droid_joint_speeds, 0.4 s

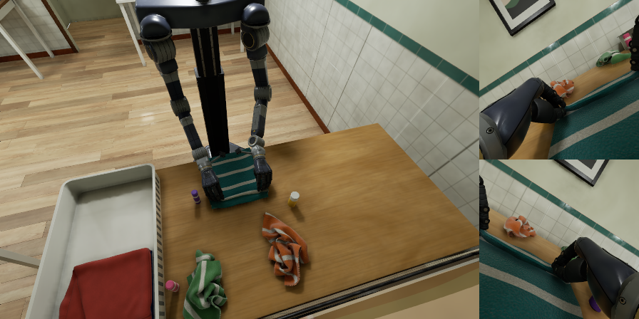R joints -24 7 15 62 6 12 -1, 600 -96 833, 67 18 -72, 73 1 69, 0, tips 16 44 124, 22 50 125, 5 54 125, -12 47 121, -28 49 110. L joints 36 13 -65 62 -115 -19 139, 600 93 832, 67 -17 -72, -73 0 -68, 0, tips 15 -40 125, 21 -54 126, 4 -52 126, -13 -47 122, -27 -49 110. Torso joints 670. Base. Camera 1058 -117 1733, -58 14 -80, 26 97 -1

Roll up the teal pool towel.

[-0.01, -0.02, 0.00, -0.03, 0.01, 0.05, 0.00, 1.00, 0.000, 0.000, 0.000, 0.000, 0.000, 0.000, 0.000, 0.000, 0.000, 0.000, 0.000, 0.000, 0.000, 0.000, 0.000, 0.06, -0.01, -0.08, -0.03, -0.09, -0.04, 0.10, 1.00, 0.000, 0.000, 0.000, 0.000, 0.000, 0.000, 0.000, 0.000, 0.000, 0.000, 0.000, 0.000, 0.000, 0.000, 0.000, 0.000, 0.000, 0.000, 0.000]
